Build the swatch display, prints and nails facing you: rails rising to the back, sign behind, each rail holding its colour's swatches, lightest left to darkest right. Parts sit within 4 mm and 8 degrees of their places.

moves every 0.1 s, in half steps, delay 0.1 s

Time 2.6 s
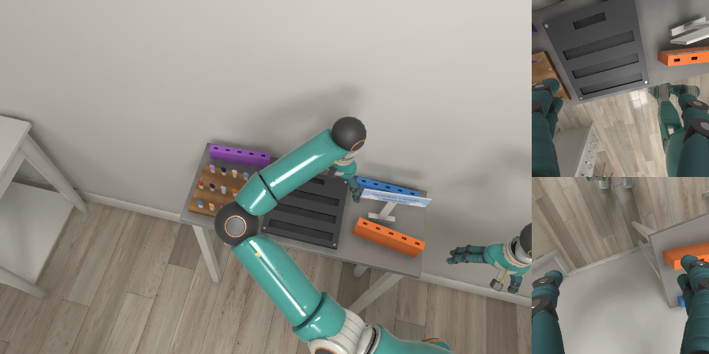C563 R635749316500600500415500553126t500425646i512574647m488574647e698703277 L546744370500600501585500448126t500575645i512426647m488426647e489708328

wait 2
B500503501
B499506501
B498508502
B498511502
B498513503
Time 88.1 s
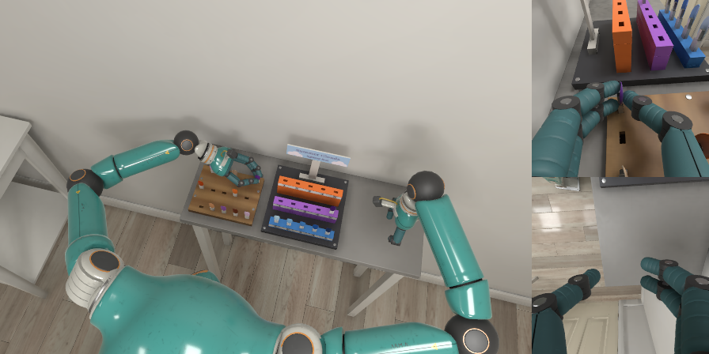C563 R588756346501600500524500597045t500469645i512530646m488531647e601709273 L497789397585548479471511405002t500511646i512492648m488491648e381763375

L520428480t500490496i500507497m500507497
L540434464t500491496
L561456448502500499500t500491496i500508497
L574480435
L580490431500502497500e556488520
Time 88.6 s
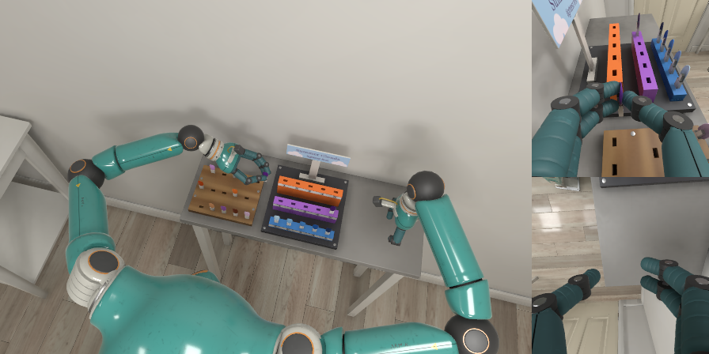C563 R588756346501600500524500597045t500469645i512530646m488531647e601709273 L505773390585548479471512405001t500509645i512492647m488491647e385755379

L581492435e563488520
L581498445502500499500
L578504457502500499500
L577506469
L574510475
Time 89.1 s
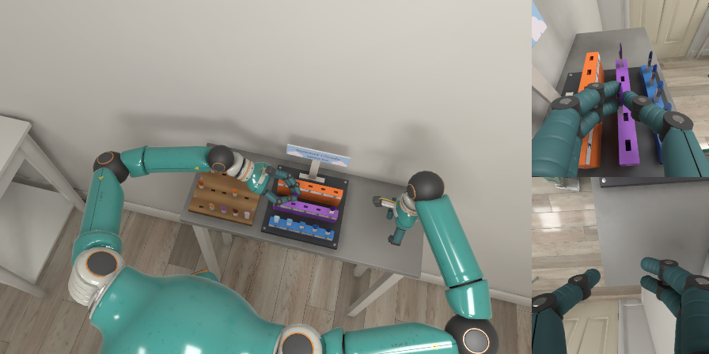C563 R588756346501600500524500597045t500469645i512530646m488531647e601709273 L527772374586546479470513406000t500509645i512492647m488491647e402754384

L567510481
L556508487
L531504494
L510502497
hold
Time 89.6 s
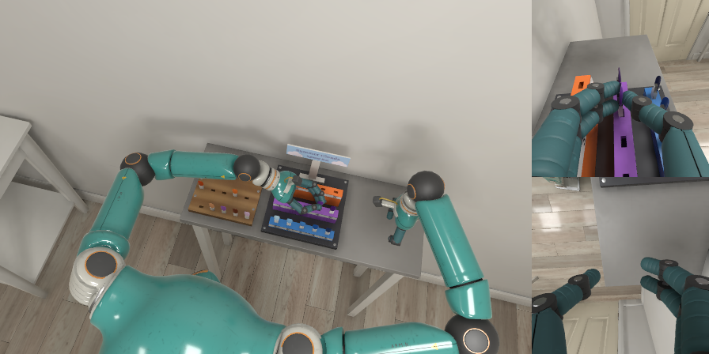C563 R588756346501600500524500597045t500469645i512530646m488531647e601709273 L543774369586546478469513406000t500509645i512492647m488491647e418755384

hold
L498502501496500498500
L500504503490500497500
L498510501
L500512500
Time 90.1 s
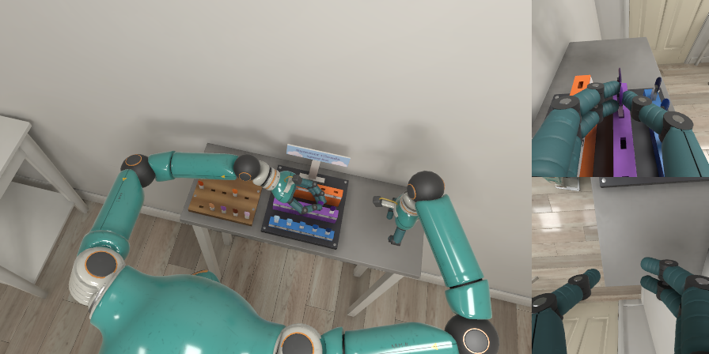C563 R588756346501600500524500597045t500469645i512530646m488531647e601709273 L543774369587544477470510405000t500509645i512492647m488491647e417756384

L500508500
hold
hold
L500508500
L500514500t500493497i500506497m500505498
L500512500t500498499i500502499m500502499
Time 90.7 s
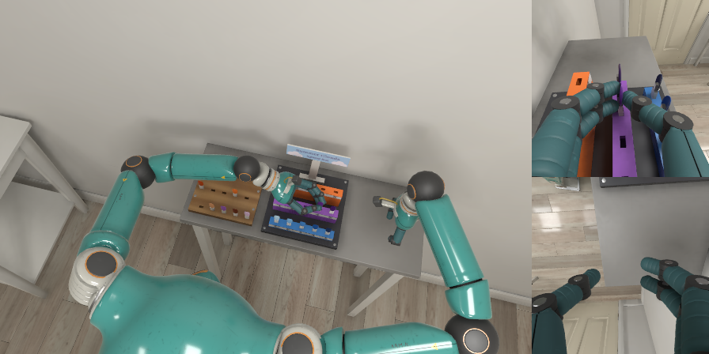C563 R588756346501600500524500597045t500469645i512530646m488531647e601709273 L543776369587544477470510405000t500509645i512492647m488491647e417758383

Lt500501500i500499500m500499500
L500502500t500502500i500498500m500498500
L496500501t500503500i500497500m500497500
L471490505t500504500i500496500m500496500
L443478508t500504500i500494500m500496500
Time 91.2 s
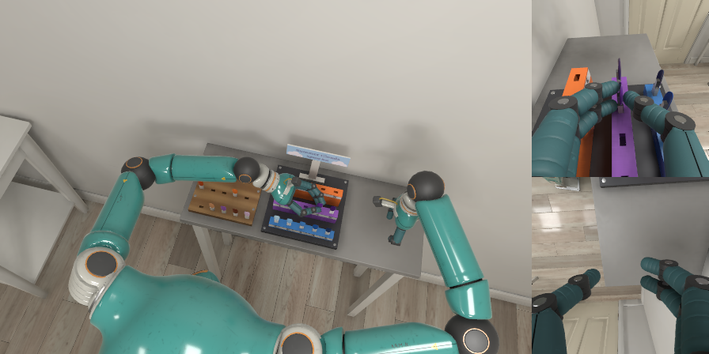C563 R588756346501600500524500597045t500469645i512530646m488531647e601709273 L543778369587544477470510405004t500512646i512490647m488490647e417759383

L419478510
L404484506501500502500
L397496501i500499500
L399502497501500502500e398486483
L400506494e399484474
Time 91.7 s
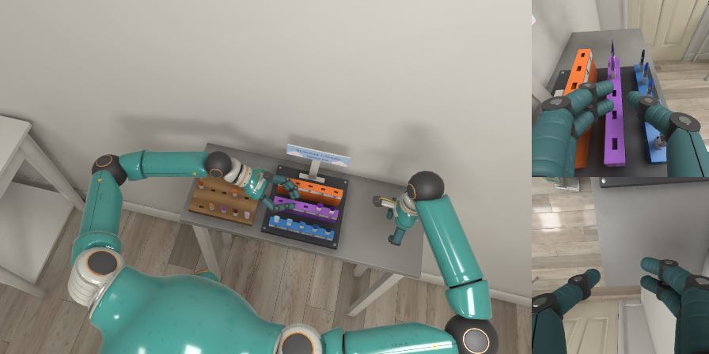C563 R588756346500600500524500597045t500469645i512530646m488531647e601709273 L521774371587545478470510405014t500516646i512484647m488485647e396756382

L400506494501500502500
L398508495
L398510495501500502500
L402514497501500502500
L409522497501500502500
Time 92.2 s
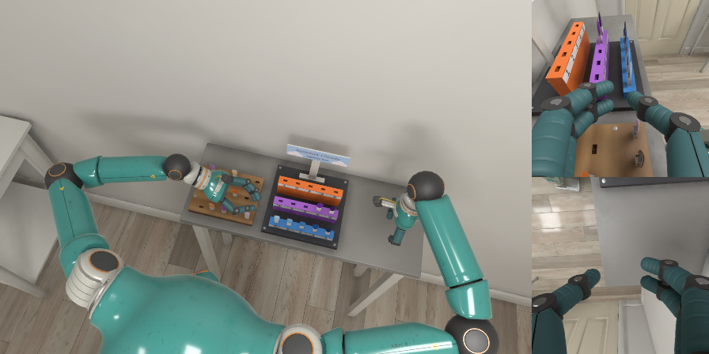C563 R588756346500600500524500597045t500469645i512530646m488531647e601709273 L493776370586546479471511405014t500516646i512484647m488485647e369752372

L424532500
L442540504
L458544507e471504472
L469540506
L482526503
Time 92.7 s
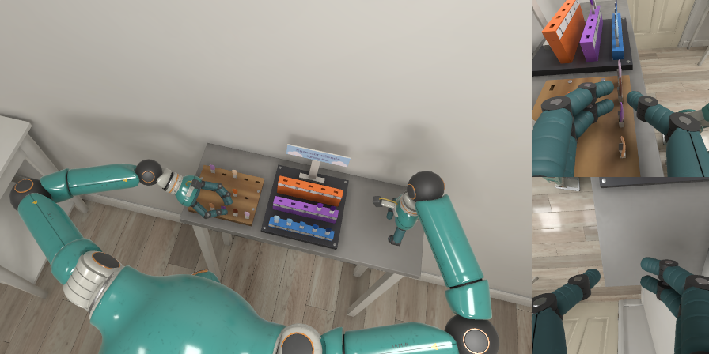C563 R588756346501600500524500597045t500469645i512530646m488531647e601709273 L475785370586547480471512405014t500516646i512484647m488485647e353750360

hold
hold
hold
L501504502t500494500i500507500m500505500
L503506500501500502500
L503504500t500494500i500507499m500506500
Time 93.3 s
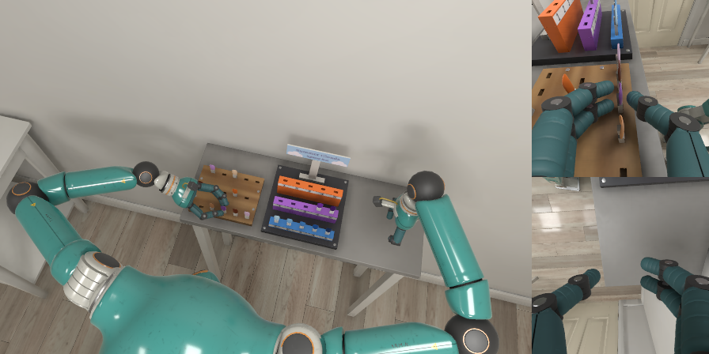C563 R588756346501600500524500597045t500469645i512530646m488531647e601710273 L472788371586547480471512405011t500515646i512486647m488486647e352751359

Lt500494500i500507499m500506500
Lt500499500i500502500m500506500
L500496500t500497499i500503499m500502499
L500470500t500493496i500505497m500504497
L502440499t500489494i500508496m500505496
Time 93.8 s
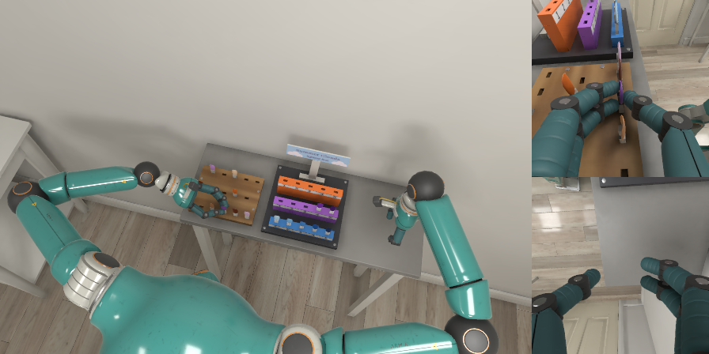C563 R588756346501600500524500597045t500469645i512530646m488531647e601710273 L473788371585548480471512405002t500511647i512491648m488492648e352751359

L507416500t500490495m500506497
L517410499
L544430501
L574460504499502498500e560506555
L593488506
